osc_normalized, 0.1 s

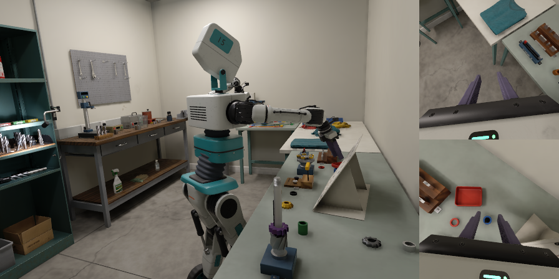R 673 -280 888, 39 -19 -90, -44 -90 0, 50. L 570 381 1120, 47 7 -88, 14 -99 0, 48. Base. Camera -730 -1218 1325, 50 85 -19, 85 -52 -7

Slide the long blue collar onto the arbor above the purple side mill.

[0.001, 0.003, -0.061, 0.000, 0.000, 0.000, 0.22, 0.000, 0.000, 0.000, 0.000, 0.000, 0.000, 0.25, 0.000, 0.000, 0.000]
